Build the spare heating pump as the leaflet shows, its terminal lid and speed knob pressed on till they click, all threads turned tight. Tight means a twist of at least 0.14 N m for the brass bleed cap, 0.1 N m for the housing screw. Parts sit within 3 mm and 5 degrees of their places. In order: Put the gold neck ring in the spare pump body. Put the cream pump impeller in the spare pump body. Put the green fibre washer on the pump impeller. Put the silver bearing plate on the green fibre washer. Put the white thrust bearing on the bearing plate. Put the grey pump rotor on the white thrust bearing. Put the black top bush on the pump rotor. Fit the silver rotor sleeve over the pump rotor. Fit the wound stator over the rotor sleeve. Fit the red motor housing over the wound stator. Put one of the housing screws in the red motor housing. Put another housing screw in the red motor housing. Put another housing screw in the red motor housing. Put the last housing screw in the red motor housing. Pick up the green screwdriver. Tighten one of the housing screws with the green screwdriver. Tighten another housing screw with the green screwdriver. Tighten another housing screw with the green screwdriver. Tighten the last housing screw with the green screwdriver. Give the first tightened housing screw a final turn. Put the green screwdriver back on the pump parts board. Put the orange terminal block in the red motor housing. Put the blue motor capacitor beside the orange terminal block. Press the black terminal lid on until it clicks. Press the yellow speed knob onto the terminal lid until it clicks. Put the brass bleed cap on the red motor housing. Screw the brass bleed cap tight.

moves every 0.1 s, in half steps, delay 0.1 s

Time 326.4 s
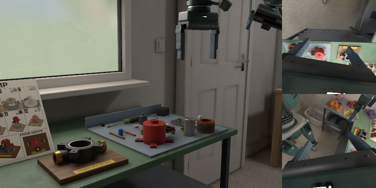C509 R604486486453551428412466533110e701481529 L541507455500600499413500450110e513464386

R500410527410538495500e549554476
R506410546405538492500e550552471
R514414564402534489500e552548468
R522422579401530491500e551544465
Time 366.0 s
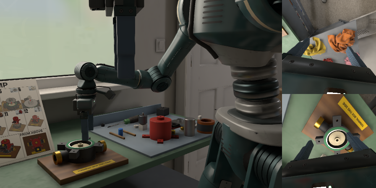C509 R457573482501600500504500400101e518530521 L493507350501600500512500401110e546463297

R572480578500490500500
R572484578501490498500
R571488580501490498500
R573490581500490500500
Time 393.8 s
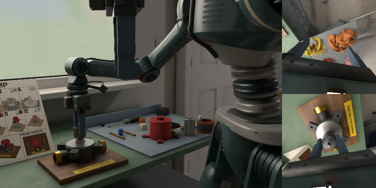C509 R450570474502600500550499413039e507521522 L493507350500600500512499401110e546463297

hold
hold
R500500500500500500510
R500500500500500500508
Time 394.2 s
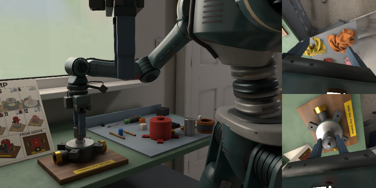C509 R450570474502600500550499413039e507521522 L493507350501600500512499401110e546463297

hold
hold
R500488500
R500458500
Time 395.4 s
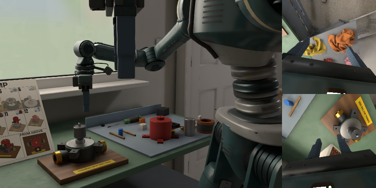C509 R452557501501600499513499401047e514512539 L493507350501600500512500401110e546463297

R505520604500538500500
R506522605500540500500
R505522604502540501500
R505524604502540501500
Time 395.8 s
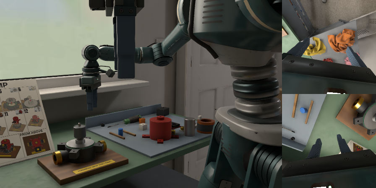C509 R453561523501600499484499401047e523507547 L493507350500600500512500401110e546463297

R506526602502540501500
R506528602500538500500e520496509
R506530602500540500500
R505532599502540501500
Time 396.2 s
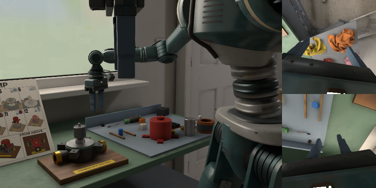C509 R454567545501600499456499410047e528504551 L493507350500600500512500401110e546463297

R504534601502540501500
R505536599502538501500
R505536589502536501500
R504534571500530500500
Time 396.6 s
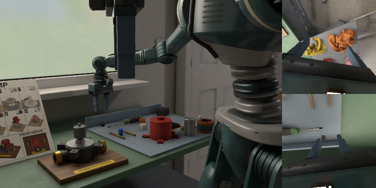C509 R456574566500600499432500426047e528505551 L493507350500600500512499401110e546463297

R500528552500522500500
R500516524
hold
hold
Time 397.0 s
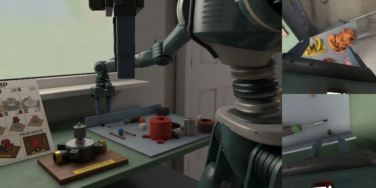C509 R456579575500600499423500436047e524507548 L493507350501600500512499401110e546463297

hold
R498520499500500500485
R498542499
R497556498
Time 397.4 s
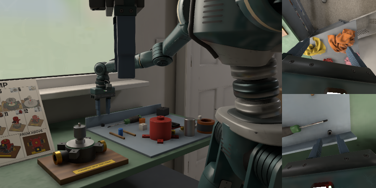C509 R456582575500600499423500436038e524507548 L493507350500600500512499401110e546463297

R497554498
R497548498
R500536500
R500520500
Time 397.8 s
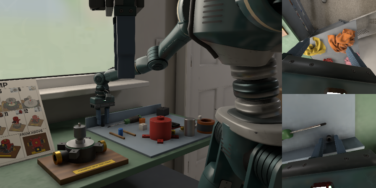C509 R456592575500600499423500436032e518511542 L493507350500600500512499401110e546463297

hold
hold
hold
R500500500501500498481
hold
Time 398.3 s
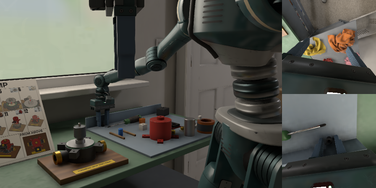C509 R456594575500600499423500436032e517512541 L493507350500600500512499401110e546463297

hold
hold
hold
hold
R500496500499500502496
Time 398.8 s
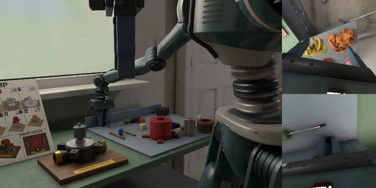C509 R456594575501600500423500436016e516511541 L493507350501600500512499401110e546463297

R500492500
R501482488
R502470467500498500500
R500460441500494500500
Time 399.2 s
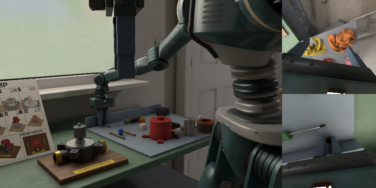C509 R456591573500600500423500436016e519511542 L493507350501600499512499401110e546463297

R499456418500490500500
R498454403498490499500
R495454396498490499500
R494454395498490499500e505494506
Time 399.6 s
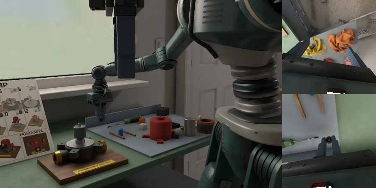C509 R455582555500600500428500431016e528511547 L493507350501600500512499401110e546463297

R494456395498488499500
R494458395498488499500
R492460394498490499500
R493460392498490499500
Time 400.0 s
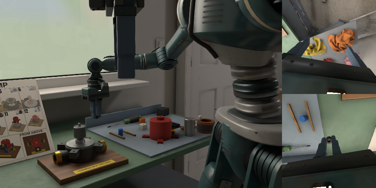C509 R454572533501600500434500425016e528511547 L493507350501600499512499401110e546463297

R493462392498490499500
R494464395498490499500
R492466394500490500500
R492468394500490500500
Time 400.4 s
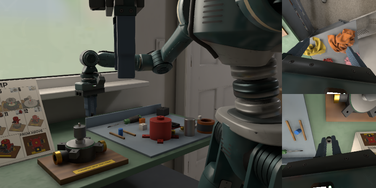C509 R453564511501600499439500421016e522515541 L493507350501600499512499401110e546463297

R493470389498490499500
R493474392498490499500
R492480394500490500500e448498453
R492492408500490500500e455494460
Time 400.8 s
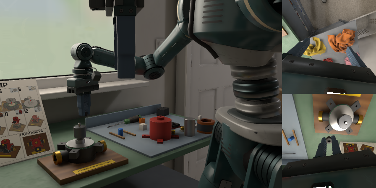C509 R451558488502600499446500416016e512519531 L493507350501600499512499401110e546463297

R494508429498492499500e469502464
R497516456
R500510483
R501502496
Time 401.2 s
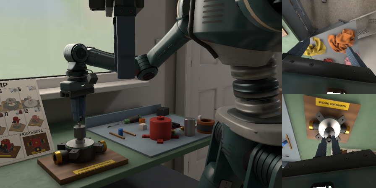C509 R450559474502600499449500414016e505519523 L493507350501600499512499401110e546463297

hold
hold
R500502500
R500506500
R500510500
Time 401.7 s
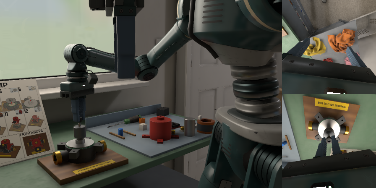C509 R450560474502600499449500414016e505519523 L493507350500600500512499401110e546463297

R500512500
R502512501
R503512500
R500512500
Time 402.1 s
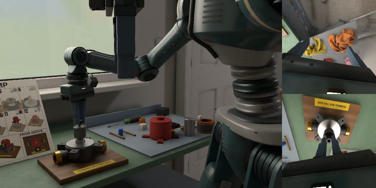C509 R450562474502600499449500414016e506520522 L493507350500600500512499401110e546463297

R498512499
R500510500
hold
hold
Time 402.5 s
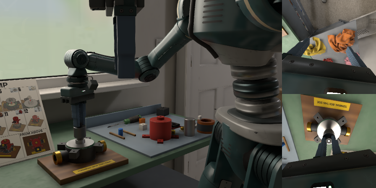C509 R450564474502600499449500414016e506520522 L493507350500600500512499401110e546463297

R500500500
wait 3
R500500500500500500540
R500500500500500500540
R500500500500500500540
R500500500500500500536
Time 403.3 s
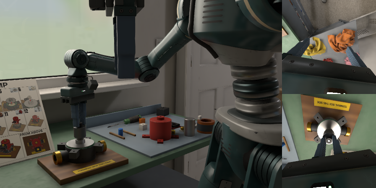C509 R450564474502600499449500414025e506520522 L493507350501600500512499401110e546463297

hold
hold
hold
hold
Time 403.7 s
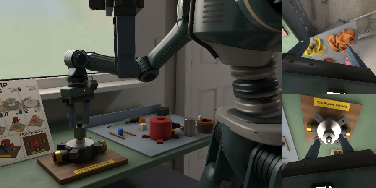C509 R450564474502600499449500414061e506520522 L493507350500600500512499401110e546463297

R500494500
R500476500
R500456500
R500442500e480466518
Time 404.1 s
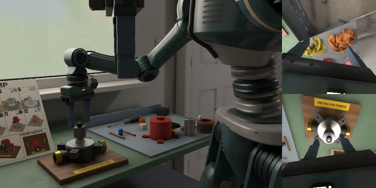C509 R450562474502600499449500414061e506520522 L493507350501600500512499401110e546463297

R500446500e478458524
R502468501e487472515
hold
R501500498500498500500
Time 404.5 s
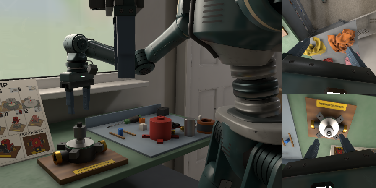C509 R450552474502600499449500414061e502514525 L493507350500600500512499401110e546463297

hold
hold
B500501500
B502505500
